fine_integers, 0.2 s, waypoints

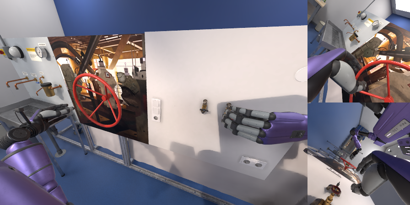R 714 -160 1225, 63 77 -9, -77 63 -5, 67, tips 26 35 217, 37 128 219, 7 128 219, -22 129 213, -49 132 191. L 584 920 1123, 98 -19 -10, -17 -98 12, 66, tips 26 -36 217, 37 -128 219, 7 -128 219, -22 -129 213, -48 -133 191. Camera 131 34 1558, 82 33 -47, 37 -93 -1
71350,-16033,122468,-7623,15236,6277,6664,2635,3545,21744,3662,12819,21929,711,12839,21909,-2178,12917,21283,-4855,13226,19147,58365,92025,112275,21866,-780,19601,6622,2618,-3589,21718,3657,-12829,21901,729,-12834,21882,-2169,-12946,21275,-4822,-13290,19144

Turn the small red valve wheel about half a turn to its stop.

71475,-16537,121143,-5139,15936,6325,6617,2656,3593,21812,3659,12771,21989,712,12856,21971,-2179,12911,21283,-4848,13214,19146,59309,93345,110673,21482,68,19646,6655,2667,-3549,21706,3653,-12834,21898,731,-12841,21878,-2172,-12932,21275,-4815,-13271,19144
